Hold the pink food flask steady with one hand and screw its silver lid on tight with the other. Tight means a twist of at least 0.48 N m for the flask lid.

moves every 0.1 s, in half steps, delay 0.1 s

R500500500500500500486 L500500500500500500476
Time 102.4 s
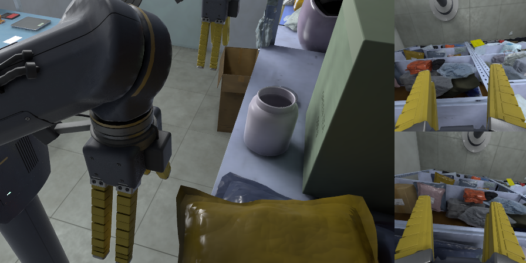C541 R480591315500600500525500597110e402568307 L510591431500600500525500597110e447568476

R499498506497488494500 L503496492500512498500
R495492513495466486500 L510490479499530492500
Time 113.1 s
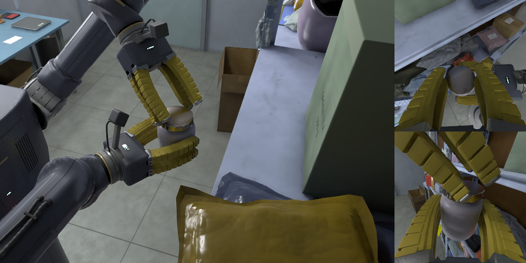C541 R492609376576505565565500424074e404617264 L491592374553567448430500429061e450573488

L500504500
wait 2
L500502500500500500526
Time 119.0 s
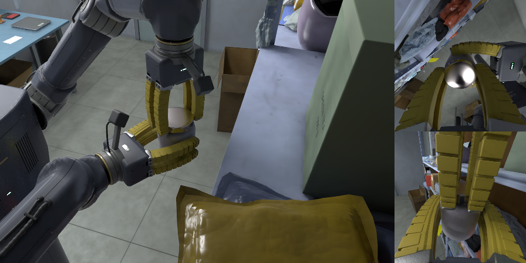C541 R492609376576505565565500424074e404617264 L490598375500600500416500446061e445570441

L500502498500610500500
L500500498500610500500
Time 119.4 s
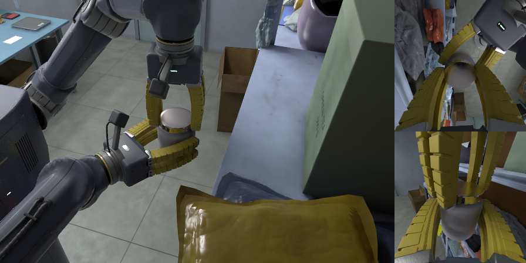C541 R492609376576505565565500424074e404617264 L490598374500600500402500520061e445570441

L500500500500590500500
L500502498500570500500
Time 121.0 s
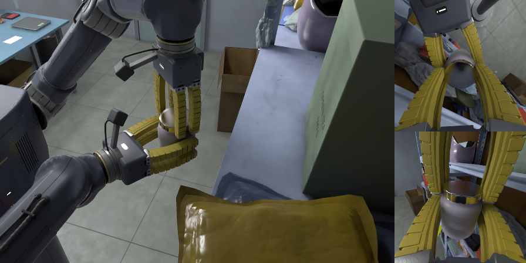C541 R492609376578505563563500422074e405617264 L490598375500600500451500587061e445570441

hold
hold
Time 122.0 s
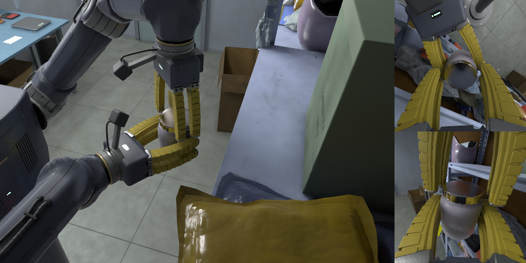C541 R492609376576505565565500424074e404617264 L490598374500600500455500589086e445570441

hold
hold
hold
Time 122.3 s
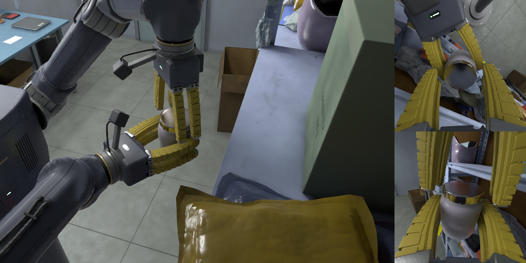C541 R492609376576505565565500424074e404617264 L490598374500600500456500590089e445570441

L501468506
L498440516
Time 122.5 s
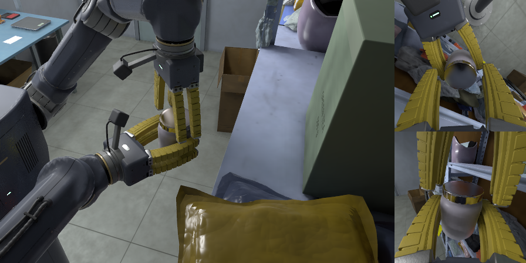C541 R492609376576505565565500424074e404617264 L490598375500600500456500590089e445570441

L490440547
R498494496 L488464584
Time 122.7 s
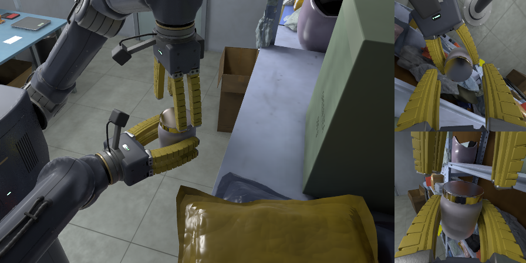C541 R492609376576505565565500424074e404617264 L490591377501600500456500590089e442569438

R500476482500504500500 L491480611
R500454458500508500500e457460490 L487488616
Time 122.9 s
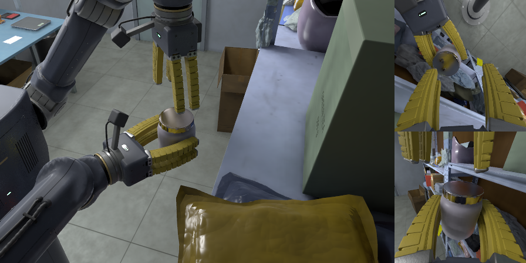C541 R492608376576505565565500424074e404616264 L489588387501600500456500590089e441565445

R498432434500512500500e437442488 L485492610
R499420424500514500500e427438489 L486494604500500502500
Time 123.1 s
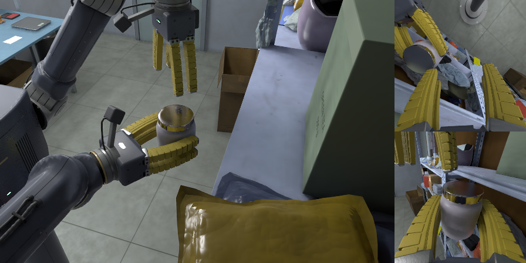C541 R492603370578505562562500422074e400613263 L487587398501600500456500590089e440563458

R500416422500514500500e427438493 L490494585
R502416419500516500500 L492496561
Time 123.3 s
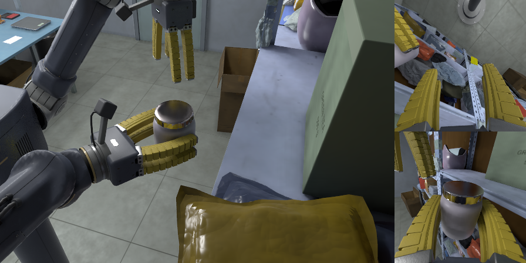C541 R492594362581505558558500419074e393607261 L486586409500600499456501590089e439562470

R511416423498518500500 L495498531
R525420429500520500500
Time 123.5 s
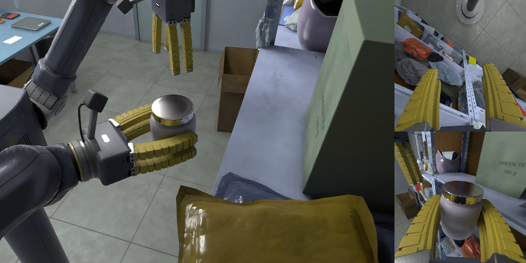C541 R492586354584505554554500416074e386601261 L485586414500600499456501590089e437561476

R560438454500522500500e507456531
R591462481500524500500e549462548
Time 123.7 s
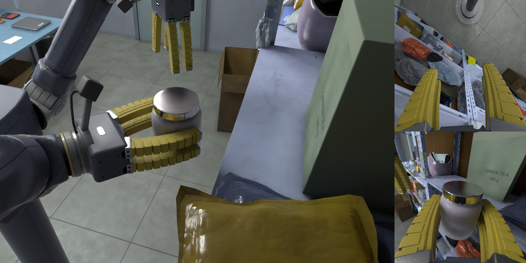C541 R496577347588505548548500412074e382596262 L485586415500600500456500590089e437561478

R609484510500524500500e578472559
R613500521500524500500e593486563
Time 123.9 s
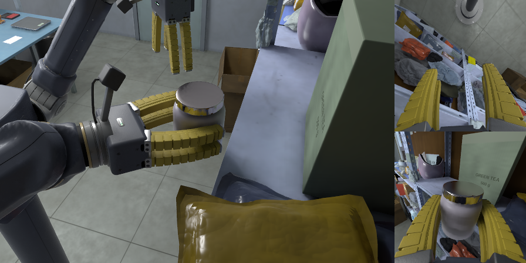C541 R506574346591506541541500409074e385592267 L485586415500600500456500590089e437561477

R611506525500524498500e593492567
R603510526500520498500e587498566
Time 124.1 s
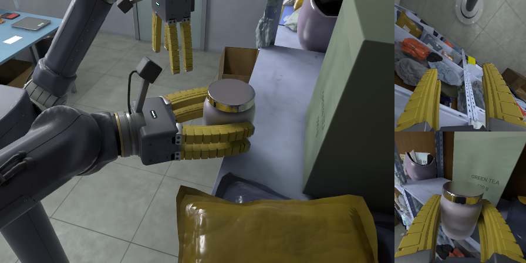C541 R517574348594506533533500406074e394590273 L485586414500600500456500590089e437561477

R583516522502514500500e569506552
R556520515502508500500e549512531
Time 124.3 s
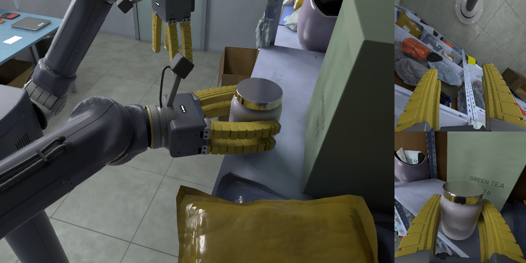C541 R527575351596506527527500404074e403589280 L485586415500600500456500590089e437561477

R527518509e527512513
R509514505
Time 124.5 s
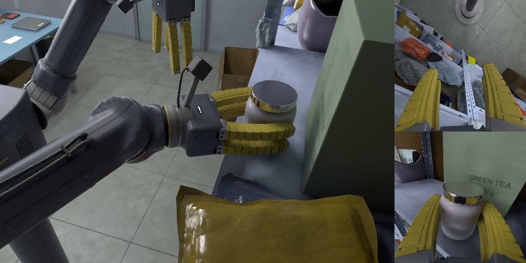C541 R532577352597505525525500403074e408590284 L485586414500600500456500590089e437561477

R500508502
hold
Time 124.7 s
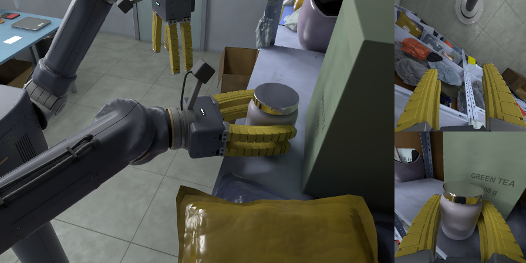C541 R533578352597505525525500403074e410591284 L485586415500600500456500590089e437561477

hold
hold
R500502500500500500520
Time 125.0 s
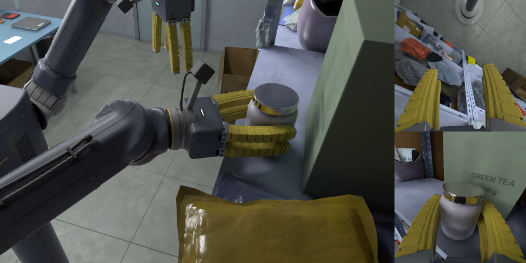C541 R532579352597505525525500403074e410591284 L485586414500600500456500590089e437561477

hold
hold
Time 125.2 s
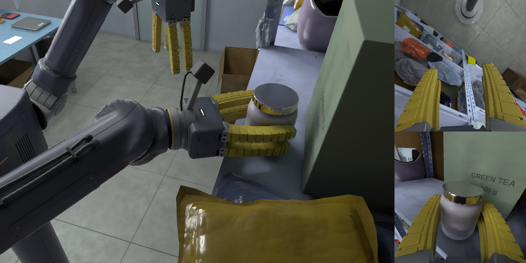C541 R532579352597505525525499403074e409591284 L485586414500600500456500590089e437561477

hold
hold
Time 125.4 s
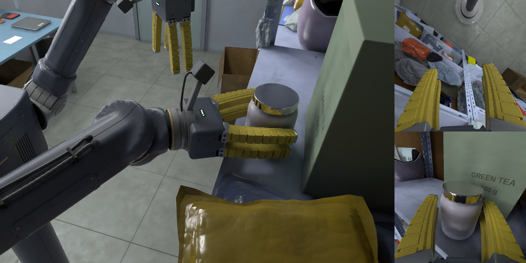C541 R533579352597505525525500403095e410591284 L485586414500600500456500590089e437561477

hold
R483498496
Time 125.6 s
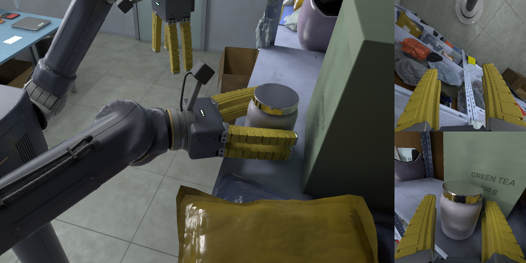C541 R532579352597505525525500403096e410591284 L485586414500600500456500590089e437561477

R455496488
R424492481e446494459
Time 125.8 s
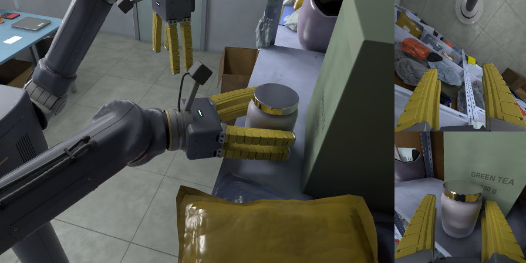C541 R530579352597505525525500403096e409591283 L485586415500600500456500590089e437561477

R407492477e431492452
R403494475e425494451
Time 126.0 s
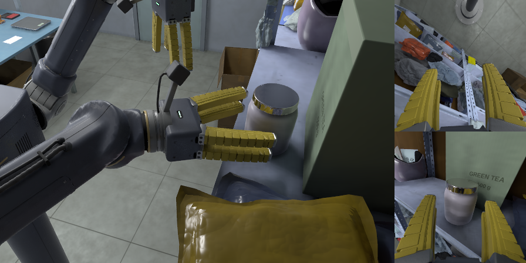C541 R522578350597505525525500403096e404591279 L485586414500600500456500590089e437561477

R403496475e423496453
R411496476e430498461
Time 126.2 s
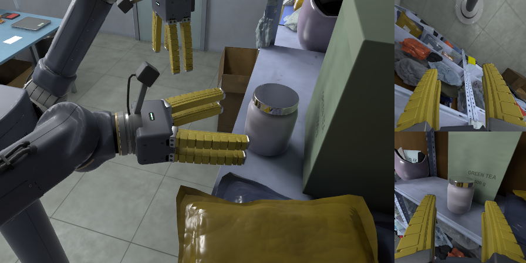C541 R512577347597505525525500403096e396591274 L485586414500600500456500590089e437561477

R428498483e443500469
R455500488e462500482
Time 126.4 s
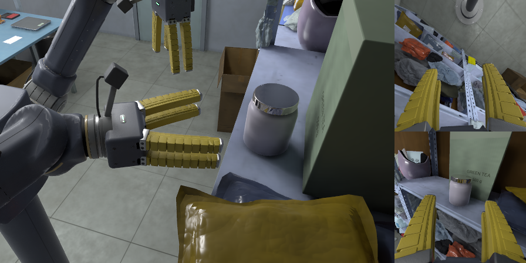C541 R503577345597505525525500403096e389590270 L485586414500600500456500590089e437561477

R482500496
R496500498
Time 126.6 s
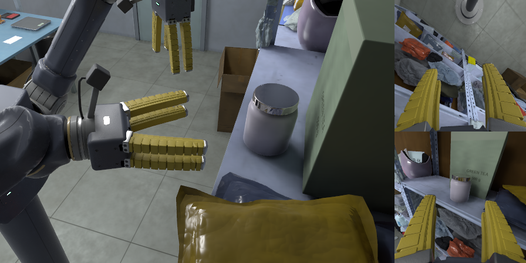C541 R499577344597505525525500403096e384591267 L485586414500600500456500590089e437561477

hold
hold
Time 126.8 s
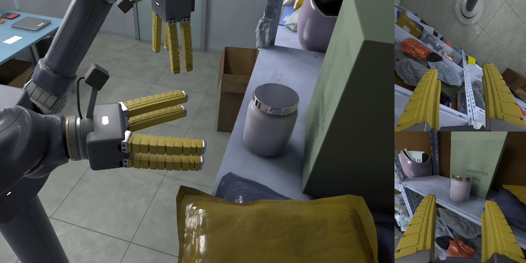C541 R499577344597505525525500403096e384590267 L485586415500600500456500590089e437561477

hold
hold
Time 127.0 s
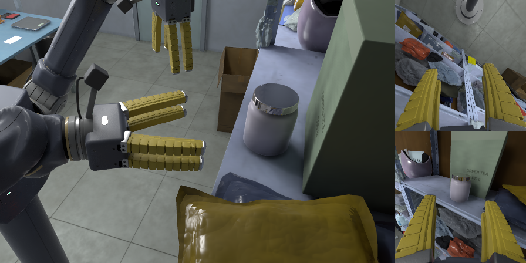C541 R499577344597505525525500403096e384591267 L485586414500600500456500590089e437561477

hold
hold
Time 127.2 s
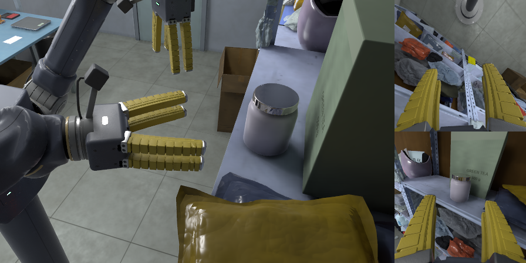C541 R499577344597505525525500403096e384590267 L485586414500600500456500590089e437561477

hold
hold
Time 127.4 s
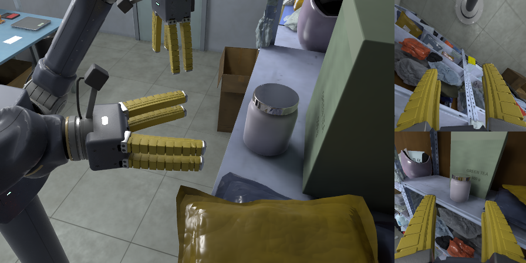C541 R499577344597505525525500403096e384590267 L485586414500600500456500590089e437561477

done
